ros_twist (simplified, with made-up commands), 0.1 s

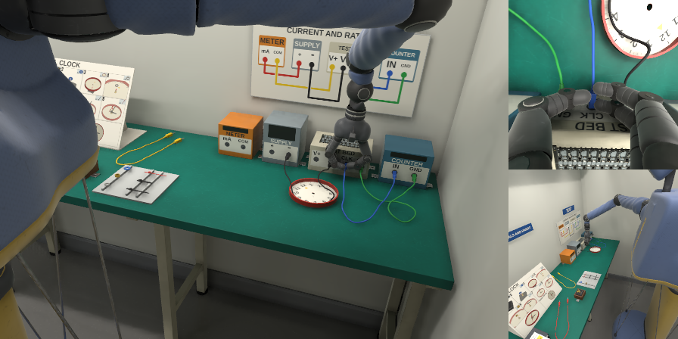R 729 -689 45, 3 3 -100, 9 100 3, 3, tips 0 -15 159, 15 9 160, -15 12 162. Base. Camera -487 -603 660, 87 15 -47, 19 -98 4

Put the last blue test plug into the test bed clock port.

twist: {linear: {x: -0.010, y: 0.002, z: -0.004}, angular: {x: -0.03, y: 0.05, z: -0.03}}
gripper: {position: 0.000}
thumb: {thumb_x: 0.000, thumb_y: -0.105, thumb_z: 0.060}
index: {index_x: 0.000, index_y: 0.110, index_z: 0.040}
middle: {middle_x: 0.000, middle_y: 0.105, middle_z: 0.040}
cmd_vel: {linear: {x: 0.000, y: 0.000}, angular: {z: 0.00}}
